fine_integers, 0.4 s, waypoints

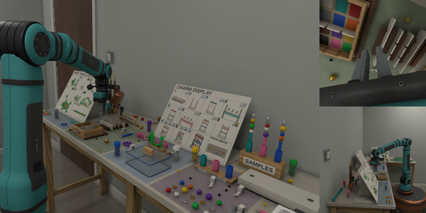R 561 298 892, 0 0 -100, 88 47 0, 14. Base. Camera -167 -714 1233, 74 63 -23, 65 -76 5
56145,29831,89165,-16188,-26919,-43,1382,0,0,0

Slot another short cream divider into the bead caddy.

61224,29452,86382,-23098,-21310,41,1382,0,0,0
